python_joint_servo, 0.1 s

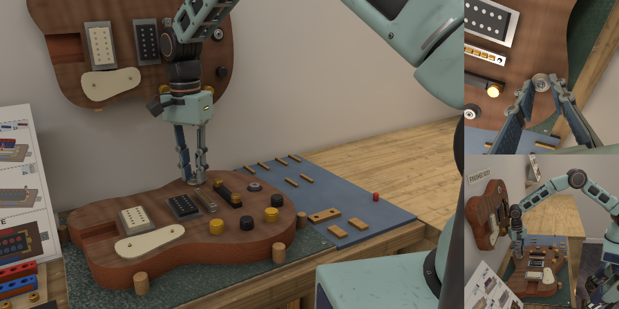R joints -25 49 5 74 -5 57 -112, 565 281 78, 0 0 -100, 60 80 0, 28. Torso joints 392. Base. Camera -209 281 412, 93 -11 -36, -13 -99 -5
arm.servo_j([-0.429, 0.849, 0.094, 1.298, -0.089, 1.000, -1.962])
arm.gripper.move(0.028)
torso.move(0.392)
base.move(0.000, 0.000, 0.000)

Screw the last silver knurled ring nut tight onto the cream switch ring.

arm.gripper.move(0.012)
